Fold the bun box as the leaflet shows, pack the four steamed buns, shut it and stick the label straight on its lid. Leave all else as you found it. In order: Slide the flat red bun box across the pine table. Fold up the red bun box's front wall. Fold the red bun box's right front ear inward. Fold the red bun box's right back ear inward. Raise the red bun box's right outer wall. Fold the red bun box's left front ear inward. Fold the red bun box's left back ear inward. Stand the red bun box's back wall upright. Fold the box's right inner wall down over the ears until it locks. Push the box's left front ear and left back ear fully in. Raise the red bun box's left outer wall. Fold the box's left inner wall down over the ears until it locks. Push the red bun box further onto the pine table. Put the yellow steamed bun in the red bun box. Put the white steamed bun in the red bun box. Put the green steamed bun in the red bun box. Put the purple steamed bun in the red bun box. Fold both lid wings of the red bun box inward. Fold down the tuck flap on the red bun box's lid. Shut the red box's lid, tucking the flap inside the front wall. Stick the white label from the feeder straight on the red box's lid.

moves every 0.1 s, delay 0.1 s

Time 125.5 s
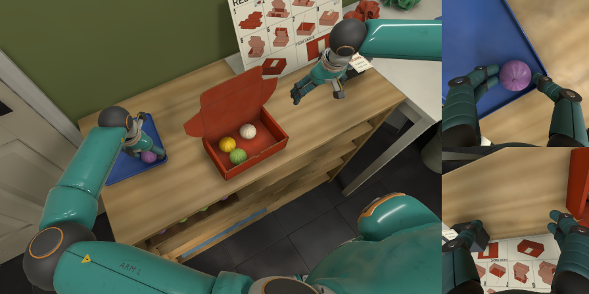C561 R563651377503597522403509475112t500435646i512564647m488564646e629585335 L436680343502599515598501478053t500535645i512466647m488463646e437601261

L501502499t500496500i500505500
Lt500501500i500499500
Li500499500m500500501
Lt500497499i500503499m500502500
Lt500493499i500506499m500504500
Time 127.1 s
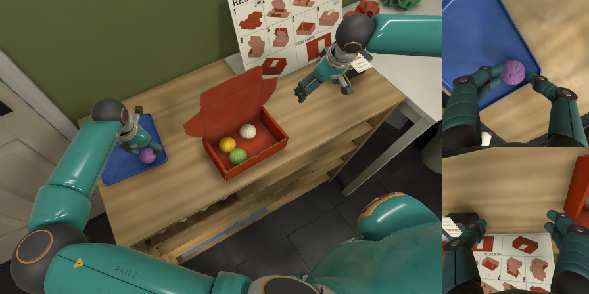C561 R565647379500597525410511459099t500443647i512559648m488558648e632583335 L437671342503599515598500479038t500527645i512474646m488469646e436596260

R506491504502482498500t500504499i500497499m500496499 L529482481500486498500t500497501i500503501m500504501
R504495503502489499500t500503500i500496500m500495500 L522489486500489499500t500497501i500503501m500504501
Rt500504500i500495500m500495500 Lt500497501i500504501m500505501
Rt500503500i500496500 L501501500t500495500i500505500m500506500
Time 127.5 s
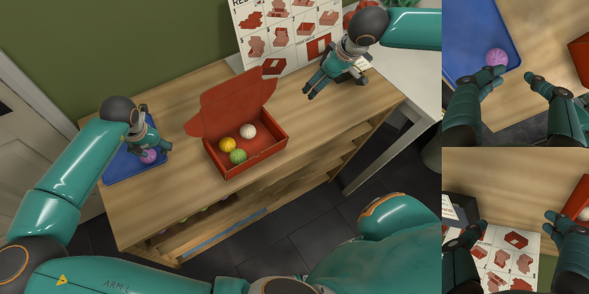C561 R567644381496596528422514439094t500444646i512555647m488554646e637582334 L446663337502599517600499494031t500523645i512477646m488472647e435589254

Ri500497500 Lt500495500i500505500m500506500
Rt500503500 L500500500t500495500i500505500m500506500
Rt500504500i500495500m500495500 Lt500495500i500505500m500506500
Rt500500499i500499500m500499500 L500500500t500495500i500505500m500506500
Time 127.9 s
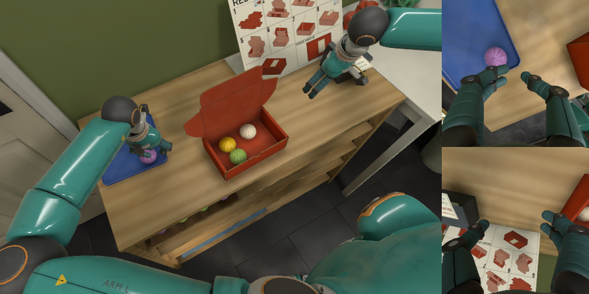C561 R567644381496596528422515439087t500447646i512551647m488551647e637582334 L447663337502599516600499495019t500517646i512482647m488479647e435589254

Rt500501500 Lt500495500i500505500m500506500
Ri500502500m500502500 Lt500495500i500505500m500506500
Lt500495500i500505500m500506499
Lt500497500i500503500m500504499
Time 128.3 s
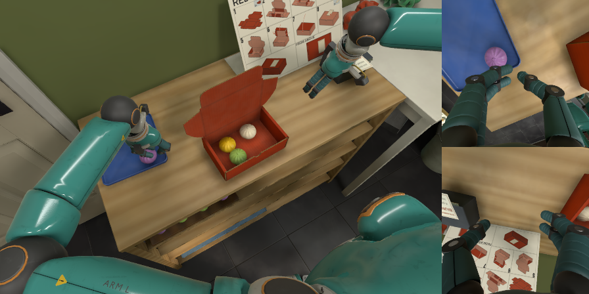C561 R567644381496596528422514439084t500448645i512550647m488550647e637582334 L446663337502599516600499495007t500511646i512488647m488486647e435589254

L496502502499500500500t500512500i500490500m500492500
L489505506496501501500t500521500i500481500m500482500
L484506509494501501500t500527500i500476500m500475500
L482506511494501501500t500522500i500478500m500478500
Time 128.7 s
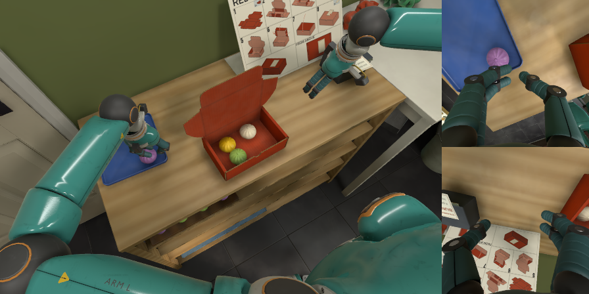C561 R567644381496596528422515439085t500449646i512550647m488550647e637582334 L444664338502599514600499494020t500519646i512482647m488482647e435591256

L482507510494501502500
L483507509494501502500
L488504507496501501500
L495502503
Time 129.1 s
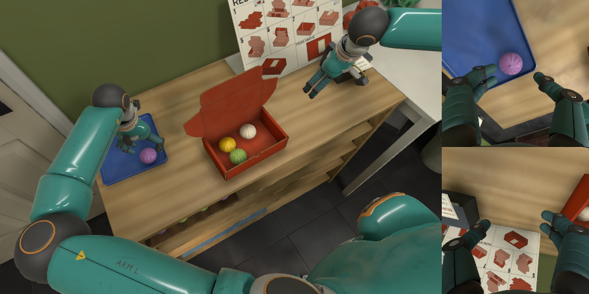C561 R567644381496596528422515439085t500449646i512550647m488550647e637582334 L436667342501600503600500492062t500540646i512461647m488461647e438597266

hold
hold
hold
hold
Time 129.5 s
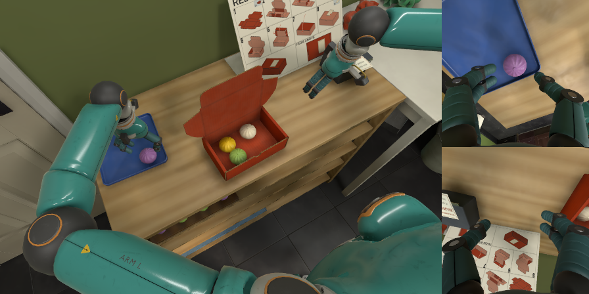C561 R567644381496596528422515439085t500449646i512550647m488550647e637582334 L436667342500600503600500492063t500541646i512461647m488460647e438597266

L500514500
L500528500499500500500
L500529499
L500520500
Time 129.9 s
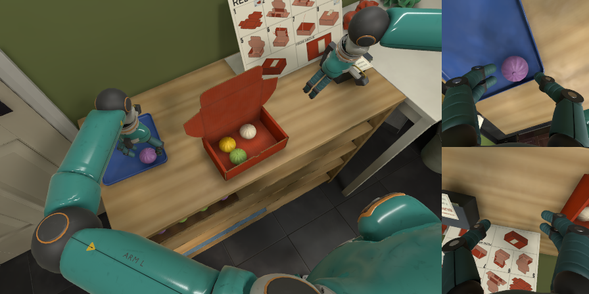C561 R567644381496596528422514439085t500449646i512550647m488550647e637582334 L436675342500600502600500492063t500541646i512461647m488460647e439600267

L500513500
L500509500
hold
L500501500
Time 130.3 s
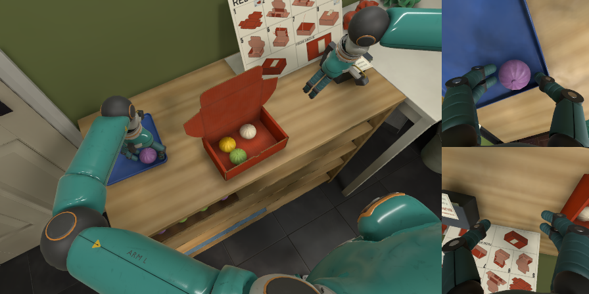C561 R567644381496596528422514439085t500449646i512550647m488550647e637582334 L435680342500600502600500492063t500541646i512461647m488460647e439603268

Lt500496500i500504500m500504500
Lt500495500i500505500m500505500
Li500505500
Lt500495500i500505500m500505500
Lt500495500i500505500m500505500
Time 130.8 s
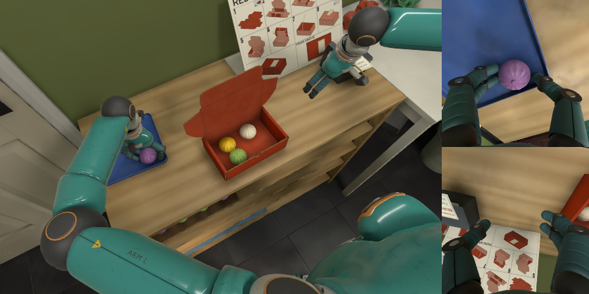C561 R567644381496596528422514439085t500449646i512550647m488550647e637582334 L436680342500600502600500492055t500537646i512465647m488464647e440603268

Lt500495500i500505500m500505500
Lt500494500i500506500m500505500
Lt500499500i500501500m500505500
Lm500505500
Lt500496499i500503499m500501500
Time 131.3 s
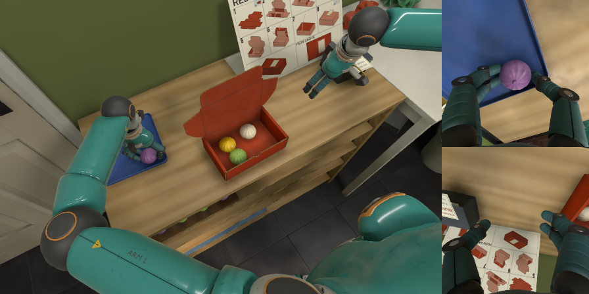C561 R567644381496596528422514439085t500449646i512550647m488550647e637582334 L436680342500600502600500492048t500534646i512469647m488469647e440603268

Lt500492498i500506498m500503499
Lt500491498i500506499
Lm500504499
Lt500493499
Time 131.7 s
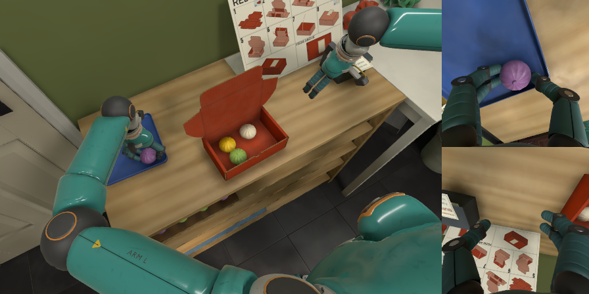C561 R567644381496596528422514439085t500449646i512550647m488550647e637582334 L436680342500600502600500492045t500532645i512470647m488470646e439603268

Li500506499
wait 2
R502496502501492499500t500503500i500498500m500498500 L500497500
R505492504502484499500t500510500i500493500m500493500 L500491500
R506490505503481499500t500505500i500495500m500495500 L500479501
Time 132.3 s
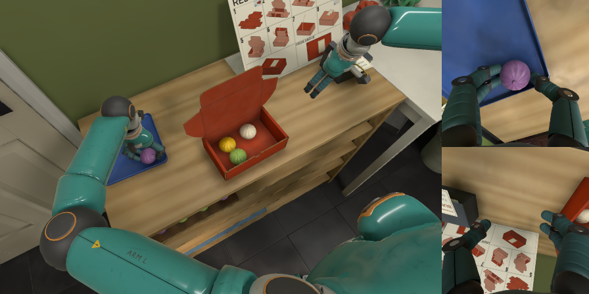C561 R568643382494596529428516433082t500450646i512550647m488549646e637582334 L436679342500600502600500492044t500531645i512470647m488470646e439603267

R506491504503482498500t500501500i500498500 L502470499501499500500
R506491504502482498500t500510499i500491500m500491500 L510469493501496500500
R506490505502481498500t500501500i500495500m500495500 L519473487501493499500
R506491505502482498500t500501500i500495500m500495500 L531479481502488499500
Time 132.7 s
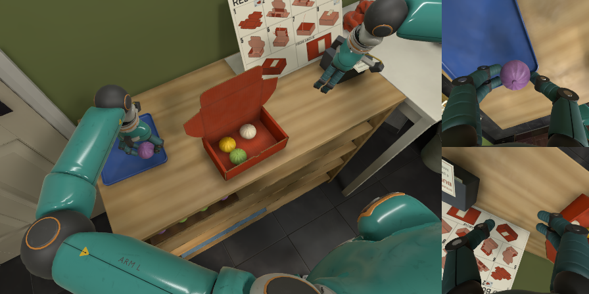C561 R570639384488595530449520416066t500459645i512542647m488542647e643580334 L438667340500600503600500496044t500531645i512470647m488470646e438597265

R506491505503482499500t500505500i500496500m500496500 L541483476503485498500
R506491505503482499500t500516498i500489499m500489499 L546486475503483498500
R506491504502481498500t500505500i500495500m500495500 L548488477503483497500
R506491505502481498500t500503500i500497500m500497500 L550490482503484497500
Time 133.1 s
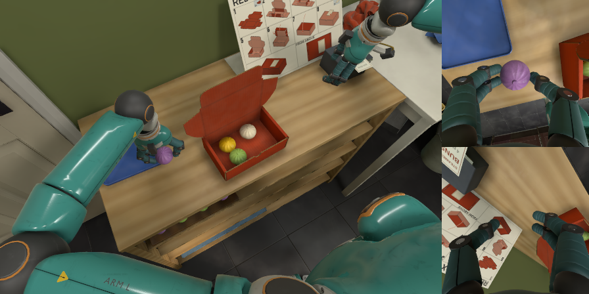C561 R572635386482594530474525407049t500468645i512534646m488534646e647579333 L456660331501600508598498518044t500531645i512470647m488470646e435589256

R505491505503482498500t500507499i500493499m500493499 L551493487502485498500
R506492505503482498500t500503500i500498500m500498500e507496498 L552496499502487498500
R506491505502482498500t500510498i500492499m500493499e506496498 L551499511502490498500
R506490506502482498500t500500501i500500501m500500501e505498498 L550501518501493499500
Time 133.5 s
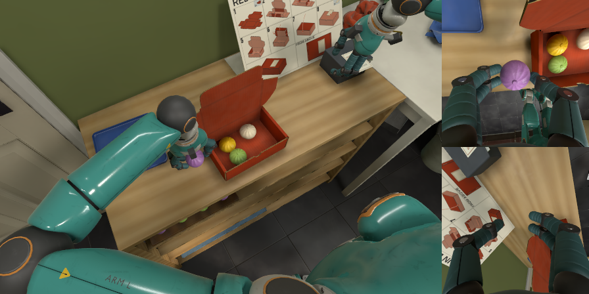C561 R575631388477593528502529404041t500471645i512530646m488530646e650578332 L479657329501599512592494538044t500531645i512470647m488470646e435590258

R505491505502483499500t500509498i500493499m500493499e504499498 L550501521501494499500
R504495503502489499500t500496502i500500501m500500501 L550501522501495499500
Rt500496501 L550501522501496499500
L549502522501496499500
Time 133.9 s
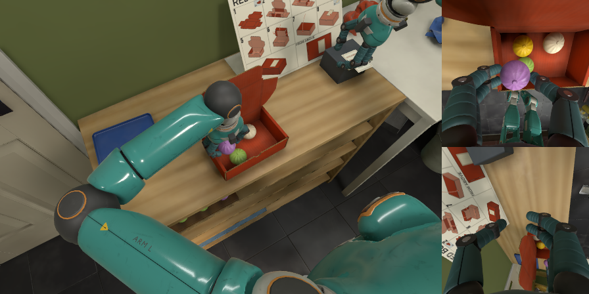C561 R576627389473593525521531407035t500475645i512526646m488526646e652578331 L500657339501599513589493545044t500531645i512470647m488470646e443601276

R500500500i500501500 L547502522501497499500
L540503519501497499500
L530506514
L516519508
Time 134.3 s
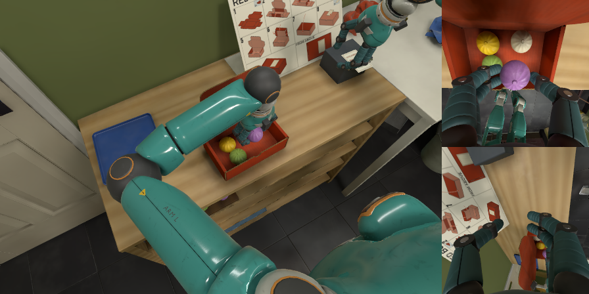C561 R576628390473593525521531407039t500471645i512528647m488528647e652578331 L519659348501599514587492549044t500531645i512470647m488470646e456608293

L505533502
L500538500
L499535500
L500526500
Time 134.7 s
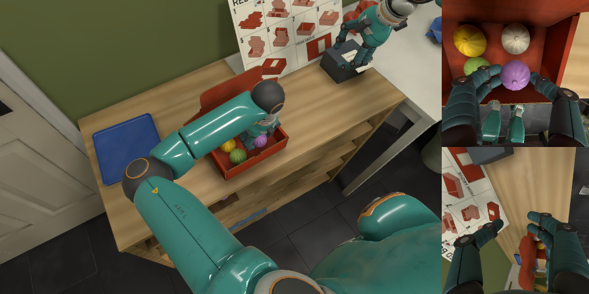C561 R576628389473593525521531407039t500471645i512528647m488528647e652578331 L521672349501599514587492549044t500531645i512470647m488470646e460614295

L500517499t500496499i500504499
L500508500t500499500i500501500m500501500
Lt500501500i500499500m500499500
Lt500502500i500498500m500498500
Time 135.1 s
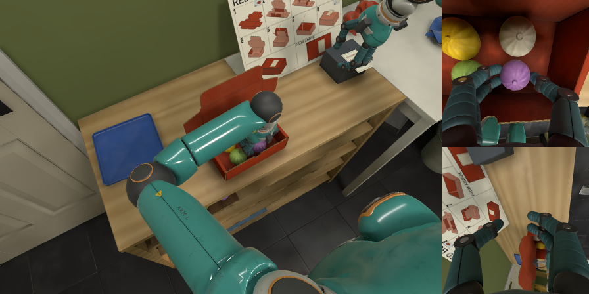C561 R576628389473593525521531407039t500471645i512528647m488528647e652578331 L521678349501599515587491549045t500532646i512470647m488470646e461618293

Lt500503500i500496500m500496500
Lt500504500i500496500m500495500
Lm500495500
Li500498500m500496500
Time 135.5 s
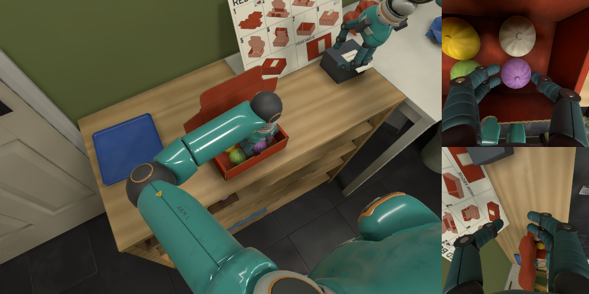C561 R576628389473593525521531407039t500471645i512528647m488528647e652578331 L521678349502599515587491549052t500536646i512466647m488467646e461618293

Lm500496500
hold
hold
hold
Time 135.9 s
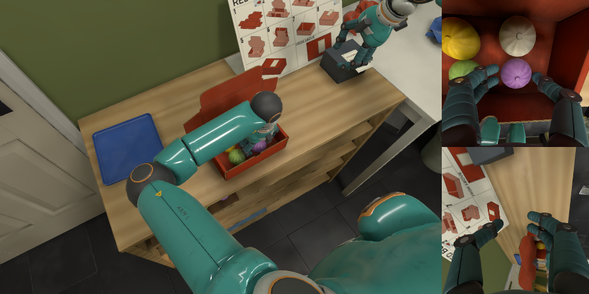C561 R576628389473593525521531407039t500471645i512528647m488528647e652578331 L521678349501599515587491549055t500537646i512465647m488464646e461618293

L501481499
L501463498
L501459498i500499500m500501500
L501466498
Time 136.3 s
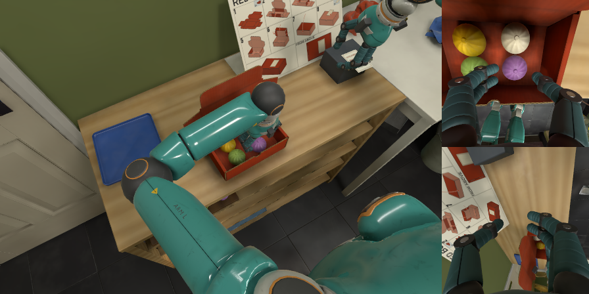C561 R576627389473593525521531407039t500471645i512528647m488528647e652578331 L522668348501599515587491549056t500537646i512465647m488462646e460615294

L500470499500501501500
L500473499500504501500m500502500
L499475499501506501500
L498475499501508502500i500501500m500500501
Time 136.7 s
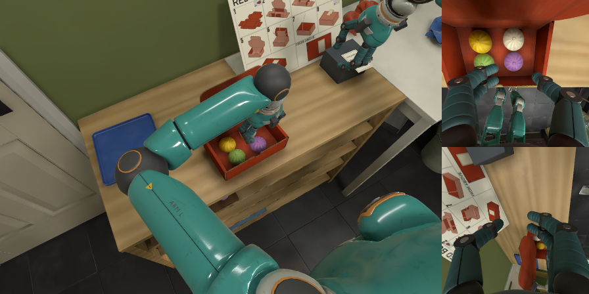C561 R576628389473593525521531407039t500471645i512528647m488528647e652578331 L522655348501599515589492546056t500537646i512464647m488464646e459608296

L498476499501511502500t500499500m500501500
L497477499502513503500
L496479498502516503500t500496499i500503499m500503499
L496481498502517504500t500498500i500502500m500502500
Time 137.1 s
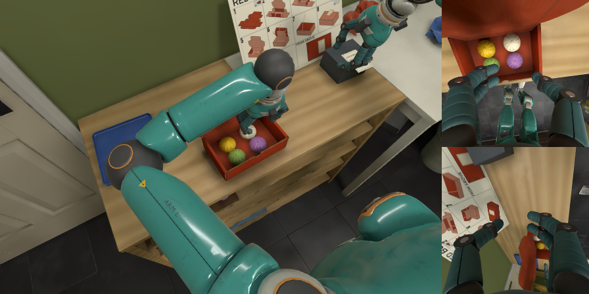C561 R576628389473593525521531407039t500471645i512528647m488528647e652578331 L520645347500598518595494530054t500536646i512465647m488465646e458602296

L497483498503518504500t500497500i500503500m500502500
L496485498503518504500t500500501i500500501m500500501
L496488498502518504500m500501500
L496490498502518503500t500499500i500501500
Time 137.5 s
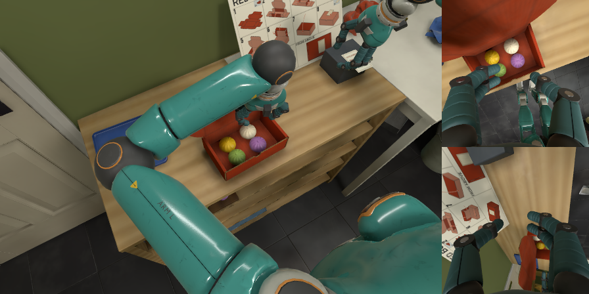C561 R576628389473593525521531407039t500471645i512528647m488528647e652578331 L519638347500598522600499503050t500534646i512467647m488466647e456597295

L496491498503518503500t500499500i500501500m500501500
L496492498503518504500
L496493498503518504500i500501500m500501501
L497494498502518504500t500499500m500500501
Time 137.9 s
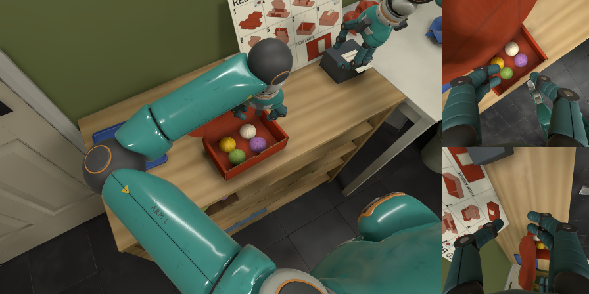C561 R576628389473593525521531407039t500471645i512528647m488528647e652578331 L517634346501597526597505476049t500533646i512467647m488467647e454594293

L496496498502518504500i500501500m500502500
L496496499502518503500
L496497498503518503500t500499500i500502500
L496497498503518504500i500501500
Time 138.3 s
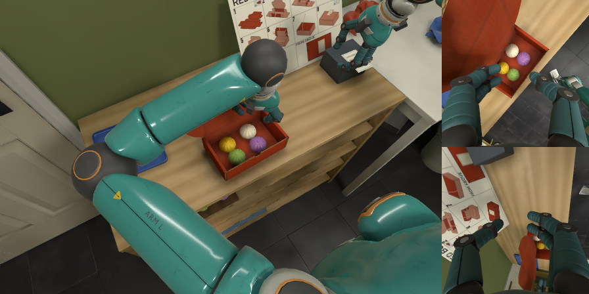C561 R576628389473593525521531407039t500471645i512528647m488528647e652578331 L515632345503596529586512451047t500532646i512468647m488469647e451592290

L496499498503518504500t500495499i500504499m500504499
L495500498502516503500t500499500i500501500m500501500
L497500499501510502500
hold
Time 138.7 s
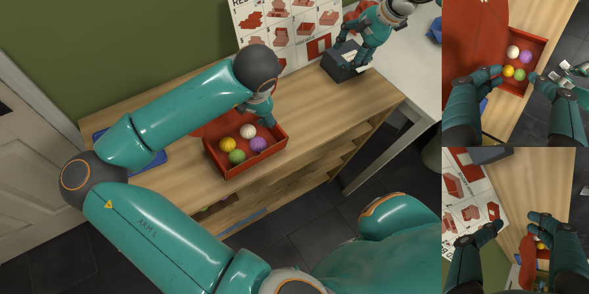C561 R576628389473593525521531407039t500471645i512528647m488528647e652578331 L514632344506595531571518432042t500530645i512471647m488471646e448591286

hold
hold
B499498504
B496494517
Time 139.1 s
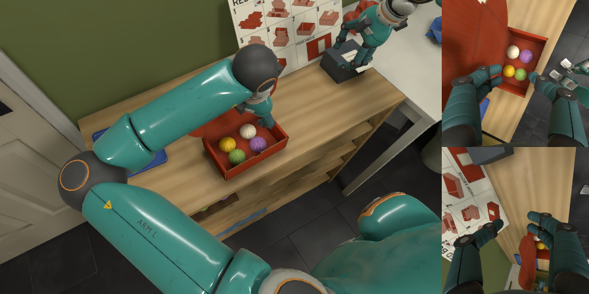C561 R576628389473593525521531407039t500471645i512528647m488528647e652578331 L514632344506595531570518431044t500531646i512470647m488470647e448591286

B492488535
B488482550
B486478560
B486476564
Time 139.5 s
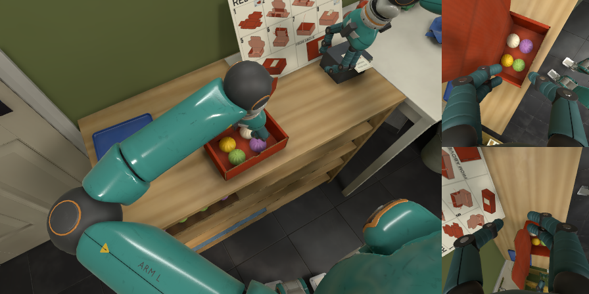C561 R565628386471593522531531410039t500471645i512528647m488528647e648578336 L508632334502595532578518440044t500531646i512470647m488470647e449591271

B487478561
B488481552
B491487538
B496493520
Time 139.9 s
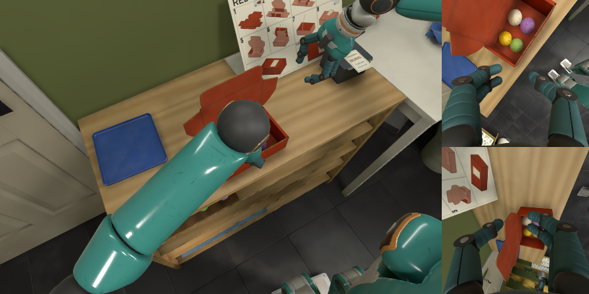C561 R550628378467593517546531417039t500471645i512528647m488528647e639578343 L502632317497595532587518454044t500531646i512470647m488470647e455591244

hold
hold
hold
hold
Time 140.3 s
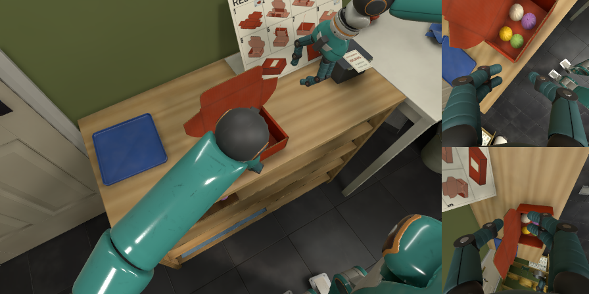C561 R548628377467593516548531418039t500471645i512528647m488528647e637578344 L501632315496595532588518456044t500531646i512470647m488470647e457591239

hold
hold
hold
R483501500 L492499503501507502500i500501500m500501500
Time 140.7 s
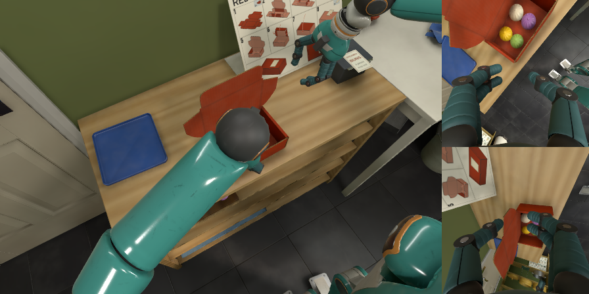C561 R548628377467593516548531418039t500471645i512528647m488528647e637578344 L502632315496595532588518456044t500531646i512470647m488470647e457591239

R468502502 L485497506501514503500
R466505512 L480497508501517504500
R475507523500500500500 L479497511502517504500t500498500i500501500m500501500
R487505519 L479497514502516504500t500499500
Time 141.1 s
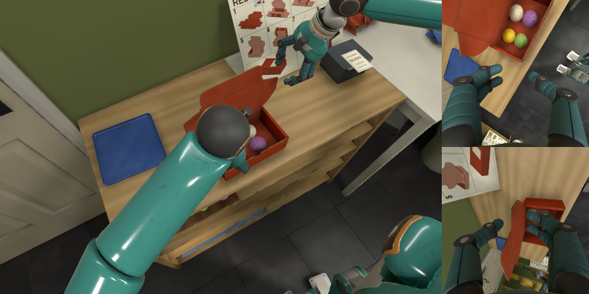C561 R536629380467593516548531418039t500471645i512528647m488528647e626579343 L495631317498594534576523440043t500531646i512471647m488471647e456590236

L478497517501516504500
L475498522501516504500t500499500i500501500m500501500
L473498528501516504500
R500501500 L473499534501513503500
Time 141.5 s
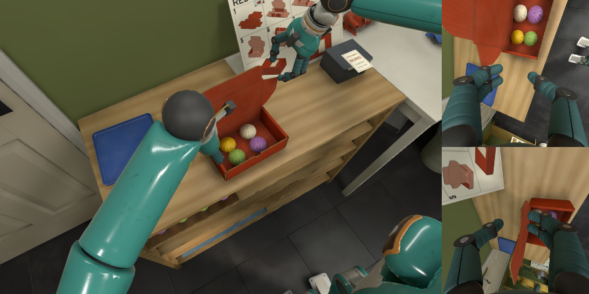C561 R534630383467593516548531418039t500471645i512528647m488528647e620581342 L484630326501593535558528424041t500529646i512472647m488472647e456590236

L474500538502509502500
L476503540501505502500
L480506539
L488505525
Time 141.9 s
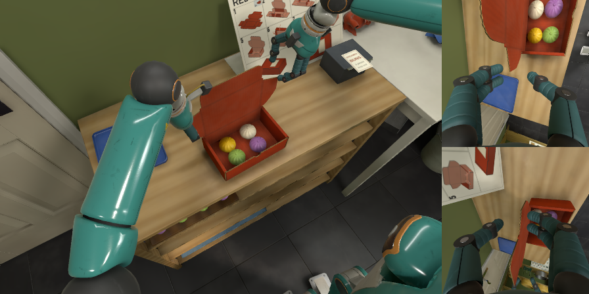C561 R534630383467593516548531418039t500471645i512528647m488528647e620581342 L472631344503593536548530418040t500529646i512472647m488472647e461592249

hold
hold
L500499499501500500500
hold
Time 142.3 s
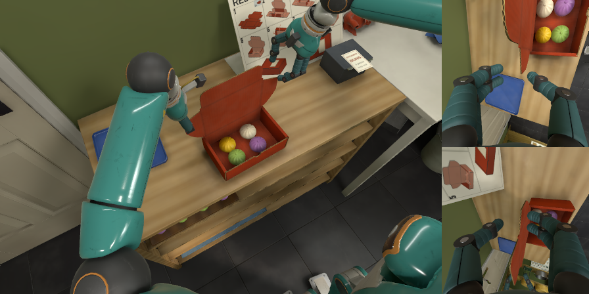C561 R534630383467593516548531418039t500471645i512528647m488528647e620581342 L471631346503593536548531418040t500529646i512472647m488472647e462592251

R499503500t500504500i500496500m500495500 L501503501t500495500i500505500m500504500
R496513498t500503499i500498499m500498499 L504515501m500505500
R493525495t500506499i500495499m500495499 L507527501t500494500i500506500m500505500
R493528495t500504500i500495500m500495500 L507529501t500494500i500506500m500505500
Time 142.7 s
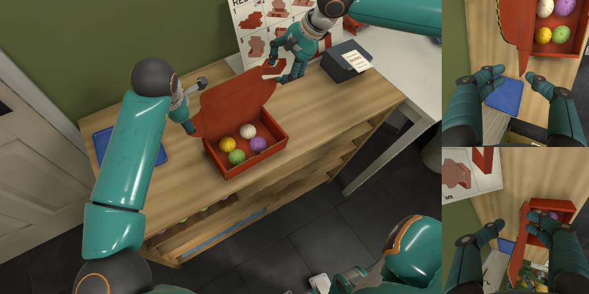C561 R533634382467593516548531418034t500474645i512525646m488525646e620582342 L472636346503593537548531418032t500525646i512476647m488475647e462594251

R495522497t500503501 L505521503m500505500
R498512499t500503501i500496501m500496501e498503499 L503511502t500496499i500503499m500503499
Rt500501500i500499500m500499500 Lt500499500i500502500m500503500
R500499500t500507498i500495499m500495499 Li500501500
